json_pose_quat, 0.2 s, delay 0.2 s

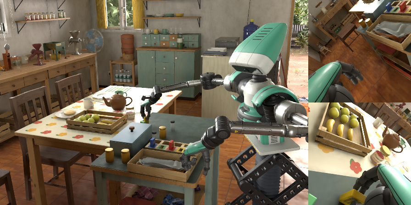R 596 -565 867, 0 -1 -100, 63 -77 1, 19, tips 15 28 124, 24 63 126, 6 62 126, -10 41 66, -22 39 60. L 412 417 1003, 0 -1 -100, -78 63 0, 57, tips 15 -11 124, 24 -83 125, 6 -83 125, -10 -40 66, -22 -39 59. Base. Camera 590 1484 1594, -2 -96 -29, -100 3 -2
{"right": {"position": [0.596, -0.565, 0.867], "rotation": [0.003, 0.942, 0.336, 0.000], "gripper": 0.019, "thumb": [0.015, 0.028, 0.124], "index": [0.024, 0.063, 0.126], "middle": [0.006, 0.062, 0.126], "ring": [-0.010, 0.041, 0.066], "little": [-0.022, 0.039, 0.060]}, "left": {"position": [0.412, 0.417, 1.003], "rotation": [0.004, 0.433, -0.901, 0.003], "gripper": 0.057, "thumb": [0.015, -0.011, 0.124], "index": [0.024, -0.083, 0.125], "middle": [0.006, -0.083, 0.125], "ring": [-0.010, -0.040, 0.066], "little": [-0.022, -0.039, 0.059]}, "base": [0.000, 0.000, 0.000]}

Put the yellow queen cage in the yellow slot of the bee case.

{"right": {"gripper": 0.011, "thumb": [0.015, 0.030, 0.124], "index": [0.024, 0.056, 0.126], "middle": [0.006, 0.058, 0.125], "little": [-0.021, 0.039, 0.060]}, "left": {"thumb": [0.015, -0.012, 0.124], "little": [-0.021, -0.039, 0.058]}, "base": [0.000, 0.000, 0.001]}
